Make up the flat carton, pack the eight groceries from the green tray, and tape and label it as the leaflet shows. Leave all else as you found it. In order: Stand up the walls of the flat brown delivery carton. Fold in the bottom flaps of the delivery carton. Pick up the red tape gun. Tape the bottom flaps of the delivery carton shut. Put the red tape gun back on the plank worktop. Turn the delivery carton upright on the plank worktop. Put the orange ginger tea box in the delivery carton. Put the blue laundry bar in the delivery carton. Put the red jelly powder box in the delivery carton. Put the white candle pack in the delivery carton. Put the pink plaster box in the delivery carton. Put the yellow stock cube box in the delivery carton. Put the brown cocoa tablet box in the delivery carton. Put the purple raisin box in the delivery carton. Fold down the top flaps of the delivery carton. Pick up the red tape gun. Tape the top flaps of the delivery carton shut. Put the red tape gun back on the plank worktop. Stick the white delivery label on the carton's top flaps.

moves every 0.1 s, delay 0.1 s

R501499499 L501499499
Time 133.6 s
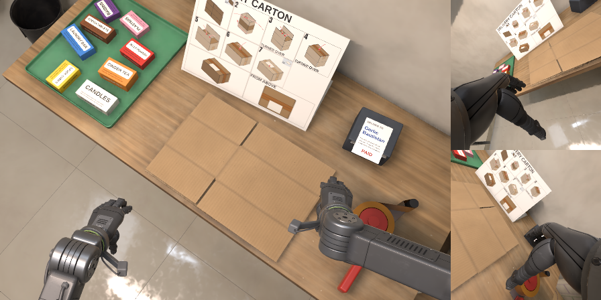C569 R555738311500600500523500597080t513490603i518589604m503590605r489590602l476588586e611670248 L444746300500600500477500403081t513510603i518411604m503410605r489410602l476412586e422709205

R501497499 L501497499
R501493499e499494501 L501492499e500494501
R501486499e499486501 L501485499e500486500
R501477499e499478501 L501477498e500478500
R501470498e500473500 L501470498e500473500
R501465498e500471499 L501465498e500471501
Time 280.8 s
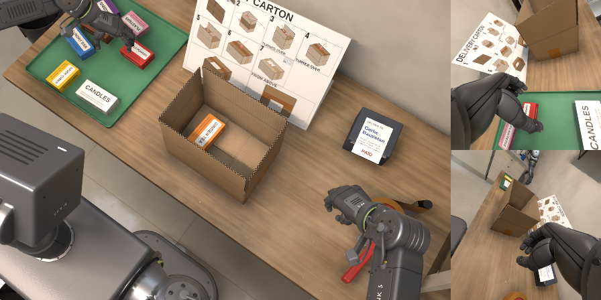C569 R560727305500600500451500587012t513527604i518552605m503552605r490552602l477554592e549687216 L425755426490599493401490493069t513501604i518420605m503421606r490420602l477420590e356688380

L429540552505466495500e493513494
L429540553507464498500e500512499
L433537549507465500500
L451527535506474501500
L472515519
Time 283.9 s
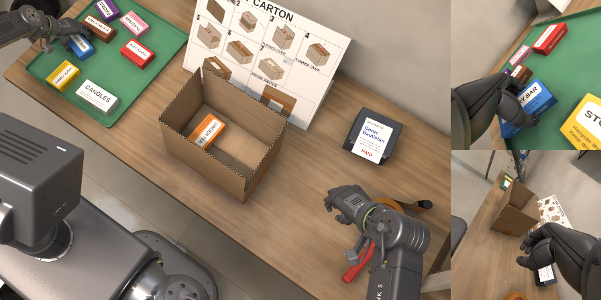C569 R560727305500600500451500587012t513527604i518552605m503552605r490552602l477554592e549687216 L390789451500600500421500438046t513489604i517431605m503431605r490432602l477428592e357703379

L499483499l500501500e490495495
L499470499l500501500
L501456498500501499500l500501500
L511439492500508495500
L523427483499517490500
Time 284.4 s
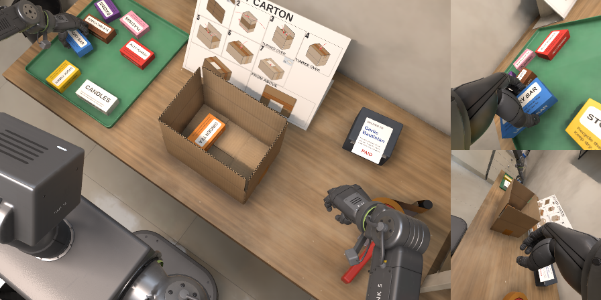C569 R559727305500600500451500587012t513527604i518552605m503552605r490552602l477554592e549687216 L390782451500600500421500438045t513489604i518432605m503431605r489432602l477430592e353700377

L539427470497525487500
L552434460495529486500
L562446451494531487500
L569455447494531489500
L573463444494531491500e511495510
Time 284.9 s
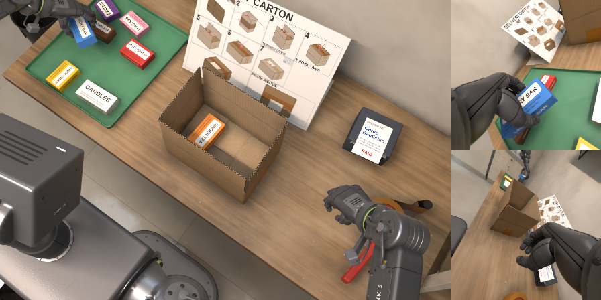C569 R559727305500600500451500587012t513527604i518552605m503552605r490552602l477554592e549687216 L405757440514599494407510464045t513489604i518432605m503432605r489432602l477431592e346693373

L576467442494529493500e518497515
L577470442495527494500t499481497l500501500e523498518
L578471442496526495500e530499522
L579472442496524495500e534498523
L580473443497522496500
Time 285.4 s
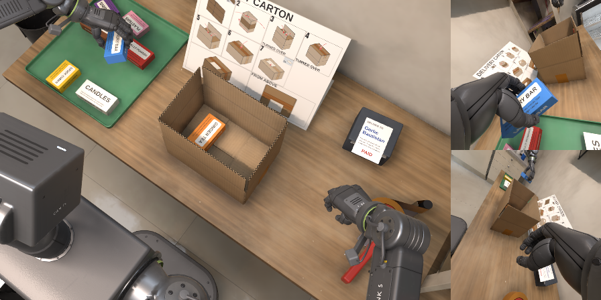C569 R560727305500600500451500587012t513527604i518552605m503552605r490552602l477554592e549687216 L435744417517597481402518500045t512489604i518432605m503432605r489432602l477432592e352692378

L580473443498520496500
L580473444500518497500
L580474443501516498500e557494523
L581474443502515498500e564491521
L580477440504514500500e571486518
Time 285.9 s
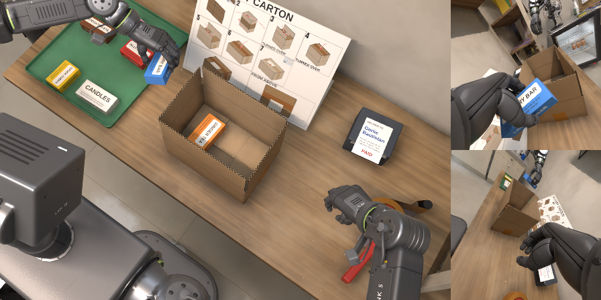C569 R560727305500600500451500587012t513527604i518552605m503552605r490552602l477554592e549687216 L466734395515596475406522526045t512489604i518432605m503432605r489432602l477432592e370691387

L579480439507514501500e579483513
L574489437511515506500e584476506
L566497439517516510500e588472498
L549510449524516516500e587465489
L532521463528515519500
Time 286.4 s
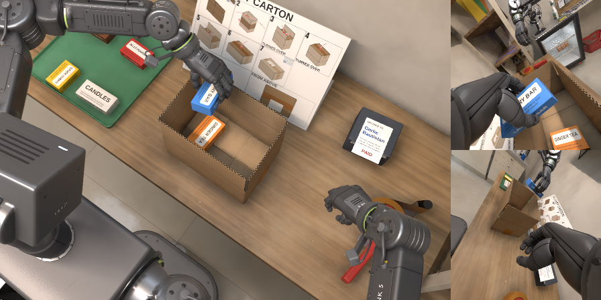C569 R560727305500600500451500587012t513527604i518552605m503552605r490552602l477554592e549687216 L496728372505598483413512547045t512489604i518432605m503432605r489432602l477432592e401683392

L515540478523510516500
L504557490
L497570496e519527497
L494576499e510536500
L493578499e510540498
